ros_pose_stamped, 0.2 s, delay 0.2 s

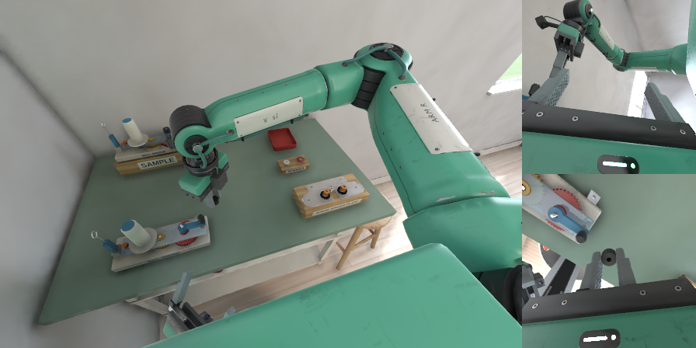R 440 8 127, 1 0 -100, 74 -67 1, 21. L 239 55 97, 48 -52 70, -80 -59 11, 110. Base. Head -17 48. Camera 128 -23 545, 64 -19 -74, -29 -96 0
right_pose: {position: {x: 0.4401, y: 0.0077, z: 0.1275}, orientation: {x: 0.914, y: 0.405, z: 0.004, w: 0.002}}
right_gripper: {position: 0.0208}
left_pose: {position: {x: 0.2387, y: 0.0548, z: 0.0968}, orientation: {x: 0.363, y: -0.127, z: 0.815, w: 0.433}}
left_gripper: {position: 0.1100}
base: {forward: 0.0000, left: 0.0000, turn_left: 0.000}
head: {pan: -0.296, tilt: 0.838}

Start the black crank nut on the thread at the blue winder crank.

right_pose: {position: {x: 0.4252, y: 0.0945, z: 0.1180}, orientation: {x: 0.810, y: 0.586, z: 0.005, w: -0.001}}
right_gripper: {position: 0.0009}
left_pose: {position: {x: 0.2387, y: 0.0557, z: 0.0968}, orientation: {x: 0.363, y: -0.128, z: 0.815, w: 0.433}}
base: {forward: 0.0000, left: -0.0001, turn_left: 0.000}
head: {pan: -0.293, tilt: 0.839}
